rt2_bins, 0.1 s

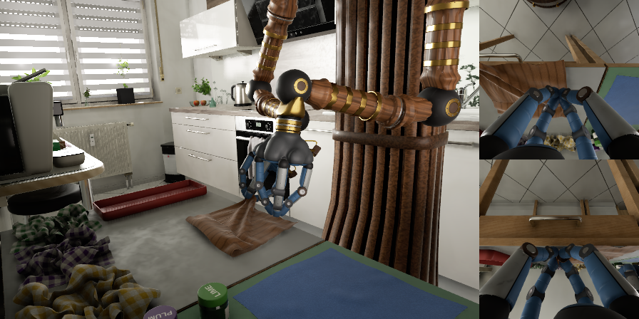R 454 -88 789, 70 -1 -72, 51 70 49, 9, tips 0 -15 177, 13 0 176, 0 14 175, -8 0 173. L 512 93 816, 22 0 -97, -69 71 -16, 2, tips 0 11 179, 12 0 180, 0 -11 179, -12 0 180. Base. Camera 1007 630 1100, -58 -79 -22, -80 60 -5

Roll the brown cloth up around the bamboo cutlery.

0 128 128 128 128 128 128 255 128 128 128 128 128 128 128 128 128 128 128 128 128 127 128 128 128 128 255 128 129 128 128 128 128 128 128 128 128 128 128 128 128 128
